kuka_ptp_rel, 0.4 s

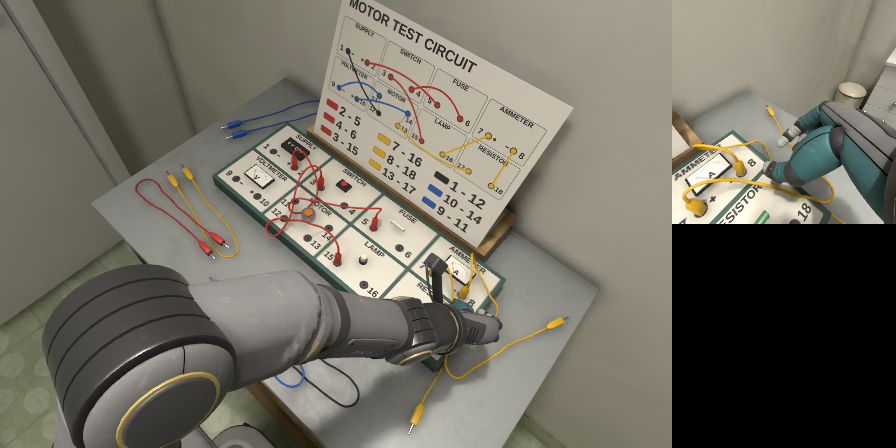R joints -19 28 -31 118 26 -9 57, 565 -99 117, 60 28 -75, 32 -94 -10, 12, tips 13 22 104, 13 57 105, 6 36 62. Torso joints 541. Base. Camera 220 -93 744, 42 33 -84, 67 -74 4

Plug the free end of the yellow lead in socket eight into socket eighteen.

PTP_REL {A1 -28.11, A2 13.33, A3 -34.83, A4 -9.68, A5 -6.02, A6 39.21, A7 1.19}
GRIP(12.8)
